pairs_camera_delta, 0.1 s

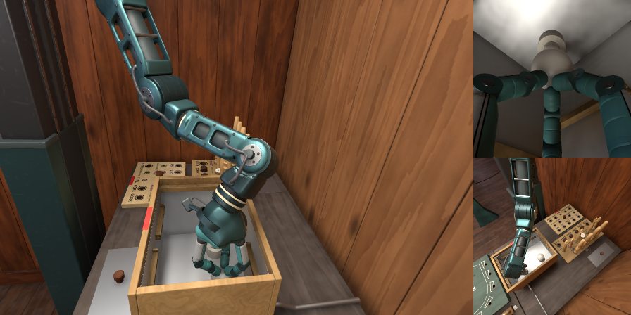R -27 227 501, 0 92 40, 91 -17 38, 6, tips 0 -14 149, 8 5 146, -10 6 147. Base. Camera 557, 8 -90 -44

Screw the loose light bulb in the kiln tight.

position x=-1 y=+6 z=+3 rotation rx=-0.2 ry=+12.0 rz=+5.1 grip=+29 thumb thumb_x=+0 thumb_y=-10 thumb_z=+4 index index_x=+17 index_y=+10 index_z=+8 middle middle_x=-14 middle_y=+8 middle_z=+7 | base forward=+0 left=+0 turn_left=+0.0
